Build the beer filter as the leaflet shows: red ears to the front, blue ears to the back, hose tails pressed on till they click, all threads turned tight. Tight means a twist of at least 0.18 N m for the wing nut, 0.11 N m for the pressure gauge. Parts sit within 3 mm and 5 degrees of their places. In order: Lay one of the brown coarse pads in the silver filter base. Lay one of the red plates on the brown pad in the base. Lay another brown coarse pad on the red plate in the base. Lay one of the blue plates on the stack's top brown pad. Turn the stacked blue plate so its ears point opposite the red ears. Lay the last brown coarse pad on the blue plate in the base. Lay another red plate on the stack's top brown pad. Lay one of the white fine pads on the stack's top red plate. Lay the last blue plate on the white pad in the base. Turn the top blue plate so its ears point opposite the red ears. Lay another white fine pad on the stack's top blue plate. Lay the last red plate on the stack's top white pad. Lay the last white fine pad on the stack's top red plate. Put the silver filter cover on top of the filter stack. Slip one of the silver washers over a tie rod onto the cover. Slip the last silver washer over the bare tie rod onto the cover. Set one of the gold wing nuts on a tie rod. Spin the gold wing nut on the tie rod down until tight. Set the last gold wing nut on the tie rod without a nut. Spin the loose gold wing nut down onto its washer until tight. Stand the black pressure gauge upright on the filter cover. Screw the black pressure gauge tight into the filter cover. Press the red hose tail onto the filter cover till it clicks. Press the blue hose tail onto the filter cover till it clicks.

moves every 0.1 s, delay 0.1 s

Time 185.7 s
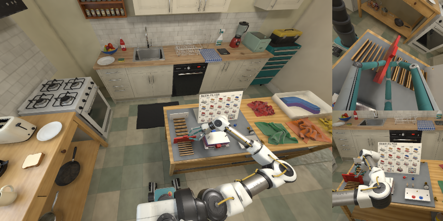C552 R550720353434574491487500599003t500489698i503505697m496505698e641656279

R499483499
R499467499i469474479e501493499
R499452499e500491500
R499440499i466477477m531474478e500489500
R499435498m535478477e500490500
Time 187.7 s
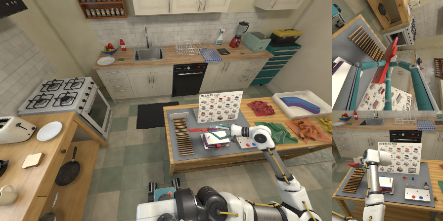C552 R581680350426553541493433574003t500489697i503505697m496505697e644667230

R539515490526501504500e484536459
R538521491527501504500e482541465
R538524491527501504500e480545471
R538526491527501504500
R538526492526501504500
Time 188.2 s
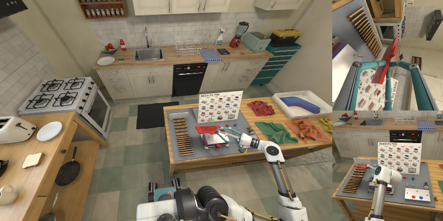C552 R597685348424531557499411547003t500489697i503505697m496505697e637682217

R538527492526501504500
R538527493526501503500
R538527493526501503500
R536526493525501503500
R530525494522501503500
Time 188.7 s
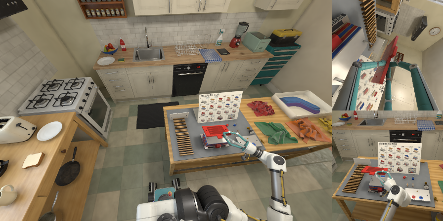C552 R612694346424505564505401514003t500489697i503505697m496505697e630700216

R524522495518501503500
R515517497512501502500
R508511498
R502505499503500500500
hold
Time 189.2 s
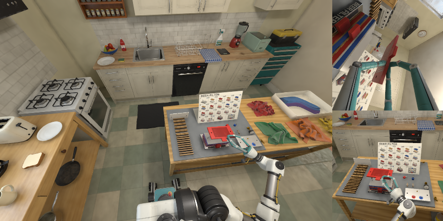C552 R620701345424490565508401494003t500489697i503505697m496505697e625709220

hold
hold
hold
R499505499501500500500
R499512500502499500500
R498518500502499499500
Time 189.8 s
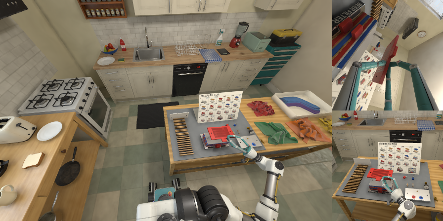C552 R620703345424490564508401493003t500489697i503505697m496505697e625710221

R498520500502499499500
R498519500502499499500
R498515499
R498511500501499499500
R498506500
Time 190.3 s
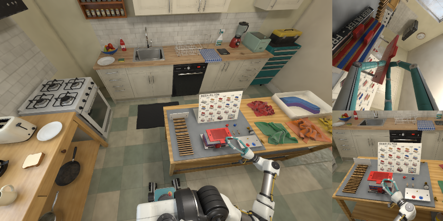C552 R620710345423489563507401491003t500489697i503505697m496505697e624712223

R498503499
R499501498
hold
R500500498
hold
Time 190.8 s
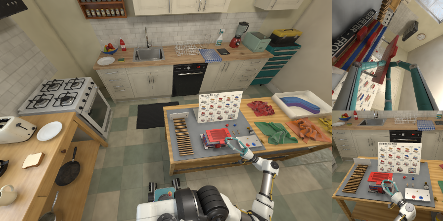C552 R620711345423489563506401491003t500489697i503505697m496505697e624712223

R499499500
R499499500
R498500500
R498501500
R498502499
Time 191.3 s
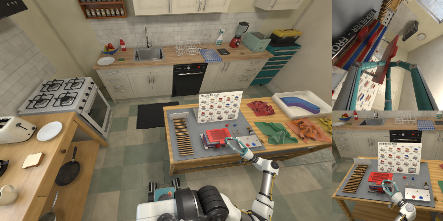C552 R620712345423489563506401491003t500489697i503505697m496505697e624713223

hold
hold
R499499499
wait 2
R499499499t500516494i482488490m519488490
R499500499t500501500i500500501m500500501
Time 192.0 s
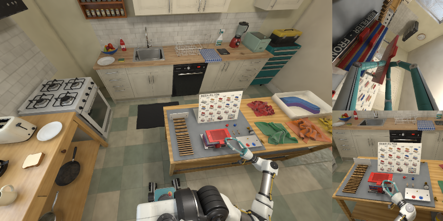C552 R620713345423489563506401491003t500489697i503505697m496505697e624713224

R499501499499500500500t500499500i501500500m499500500
R499502500498500499500t500499500i501500500m499500500
R498502500496500496500t500498500i501500499m499500499
R497500501493500493500i502500499m499500499
R497499501490500490500t500491500i512504500m490504500
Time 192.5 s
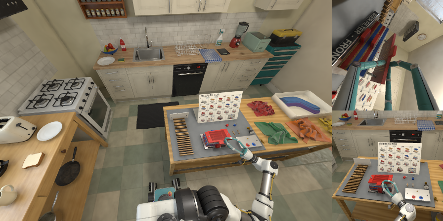C552 R620714345423492563504400493009t500485698i505507698m493507698e625711223

R497499501487500487500t500489501i512504501m489504501
R498499500486500487500t500489501i510503502m490504501
R499500499487500487500t500493501i505501501
R503502495491500490500t500495501m498501501
R508502492494500493500
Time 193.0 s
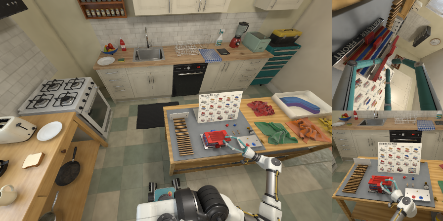C552 R620715346423515562488401509033t500474699i518511699m482511699e630701220

R512501489
R514501488t500495502
R513500489
R509499492
Rt500502500
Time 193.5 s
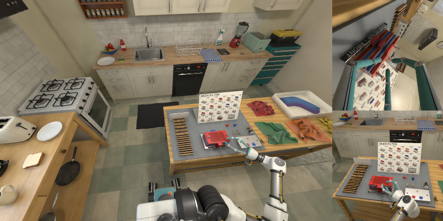C552 R625717342424521562484402513036t500470701i519511699m481512700e631699218

R501499497t500506499
R499499498t500507499
hold
hold
hold
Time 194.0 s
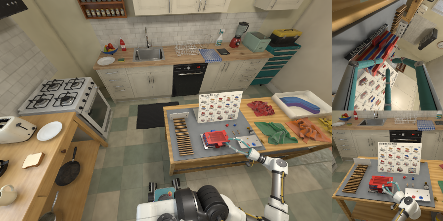C552 R625716341424521562484402513032t500477700i519511699m481512700e631699218

R499490499497500500500t500503500i499499501m502498500
R499480498492501500500t500504499i497498500m504497499
R498463497485501500500t500515495i483490494m518489493
R496451497478502499500t500501500i498499500m502499500
R487449505475502499500t500510497i487493495m512493495e521455509
R476454516473502499500t500494503i508505504m491505504e522456519
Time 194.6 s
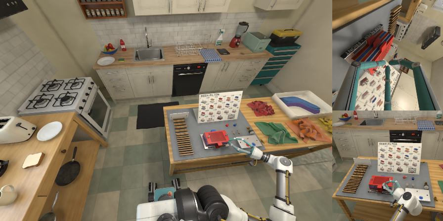C552 R625707340425531558484406529012t500485698i510506697m491506697e635688217

R463466530475501500500
R455476540477501500500
R449483546478501500500
R446486549478502500500
R445487549478502500500
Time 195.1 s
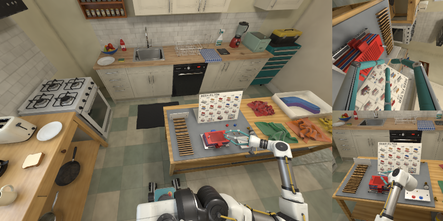C552 R611696351426549546483420558023t500482700i516509700m484509700e643672231

R445487549479502500500
R445488549479502499500
R445489550479502499500
R445491551479502499500
R446494552479502500500
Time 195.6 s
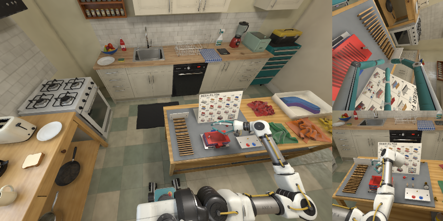C552 R590693369428562531484441579024t500482700i516509700m484509700e645657258

R448501552480502500500
R451507552480501500500
R452513552481501499500e467471583
R453516553481501499500e459474583
R454518554481502499500e451479582
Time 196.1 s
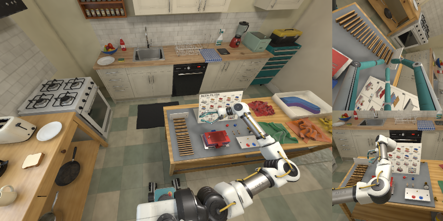C552 R571696388429569514484465592024t500482700i516509700m484509700e635646290

R455518554482502499500e443487582
R455519554482502499500e433493582
R455519553482502499500
R459518546484502499500
R465518537487501500500e425519560
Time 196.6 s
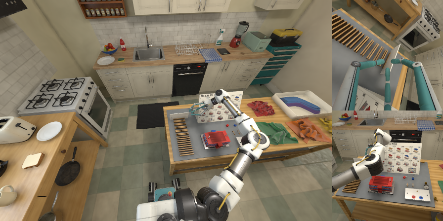C552 R554703408430571497486490598024t500482700i516509700m484509700e609643321

R477516523491501500500e445522540
R487512512
hold
hold
R499500498
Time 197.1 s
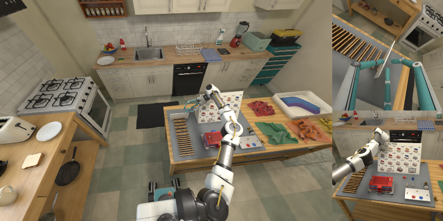C552 R548709416430571491487500599024t500482700i516509700m484509700e597648330

hold
hold
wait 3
R499498497
R499498496
hold
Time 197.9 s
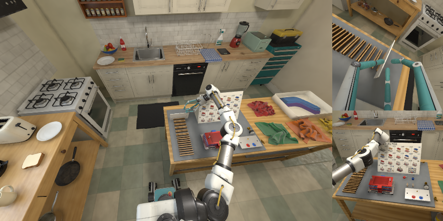C552 R548709416430571491487500599024t500482700i516509700m484509700e597648330

hold
hold
R498498498
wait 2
R498503497
R497508497
R496518497
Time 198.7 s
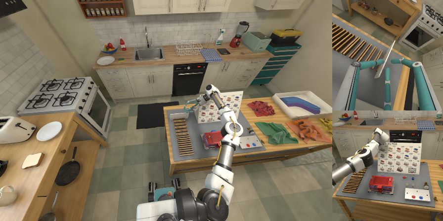C552 R547710415430571491487500599024t500482700i516509700m484509700e597648330

R494524497
R491525497
R489522496t500503500i496498500m503498500
R490515496t500505500i495497500m505497500
R492509497t500505500i495497500
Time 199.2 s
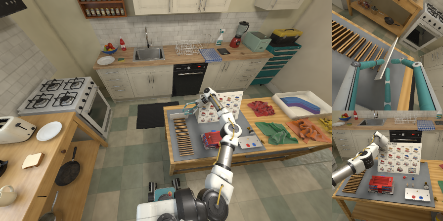C552 R545718415430571491487500599020t500484700i514509700m486508700e598653330

Rt500505500i495497500m505497500
Rt500505500i495497500m505497500
Rt500505500i495497500m505497500
Rt500505500i494497500m505497500
Rt500502499i498498499m502499499
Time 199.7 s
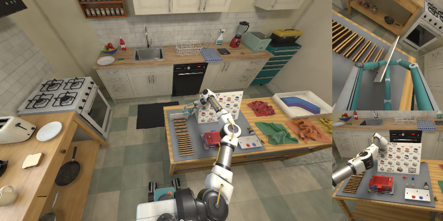C552 R544720415430571491487500599005t500490700i507505700m493505700e598653330

Rt500507497i492494496m507495496
Rt500512495i487491493m513491493
Rt500515494i484489492m516489492
R499497497
R499491497
R499483498i486489493m514489493e496492502
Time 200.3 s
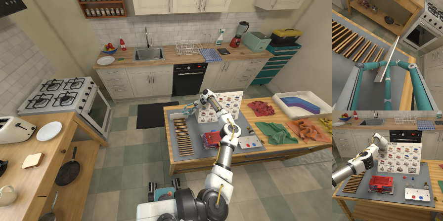C552 R544720415430571491487500599000t500492699i504504699m495504699e598653330

R499468498e496485502
R499454498
R499441498
R499436497
R501436495501500500500i486488492m513488493
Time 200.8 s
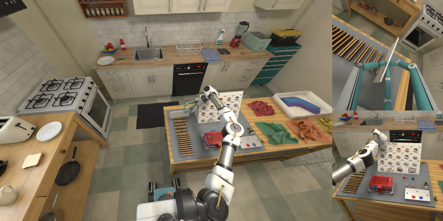C552 R544706415430571491487500599000t500492699i504504699m495504699e598645329

R505440491504500500500e509474491
R515451482509500501500e533480474
R526464472515500502500e555488455
R535476463520500503500i487488493
R540485457523500504500
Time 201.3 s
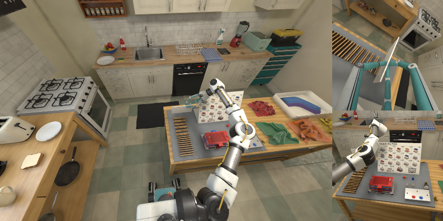C552 R549686410429571498487490599000t500492699i504503699m495503699e613637316

R541490455524500504500
R541491454525500504500
R540492453525500504500
R541493453525500503500i488487493
R541493454525500503500
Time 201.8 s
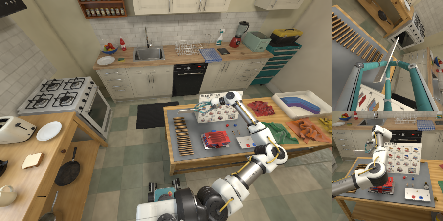C552 R565683396425563521489458590000t500492699i504503699m495503699e637646287

R542494455525501503500
R542497455526501504500m512488494
R542501455526500504500
R542508455526500504500
R542515456525500503500e503531429
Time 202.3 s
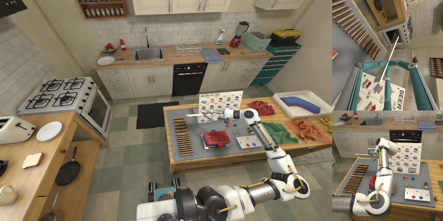C552 R581681381423549541493429570000t500491699i504503699m495503699e646657257

R542522456525500503500i484491493m515491493
R542525456525500503500
R542528456526500504500
R542529456526500504500
R543529456526500504500e482552456
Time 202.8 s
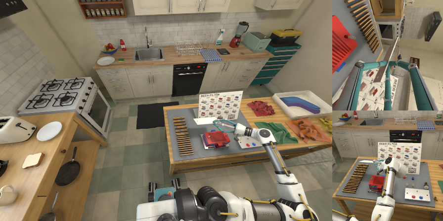C552 R598689366421528554497410543000t500492699i504504699m496504699e644670233

R543528457526501503500e475569465
R542528457526500503500e467584476
R538528460525500503500e464584488
R532527466521500503500e469567497
R524524473517500502500
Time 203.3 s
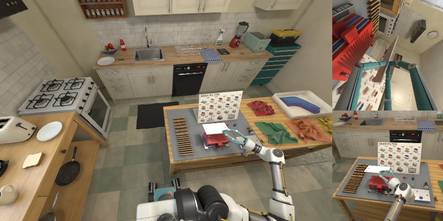C552 R615698351421504561503401510000t500492699i504504699m496504699e633698222

R516518482511500501500
R508512490
hold
R500502498
hold
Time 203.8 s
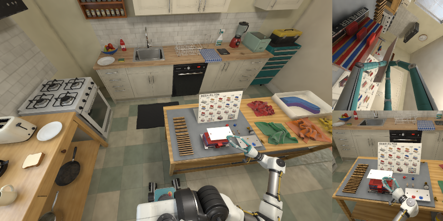C552 R621704345421495561504400497000t500492699i504504699m496504699e629705222

hold
hold
Rt500513495i484490492m515489492
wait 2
R499498501
hold
R499499501
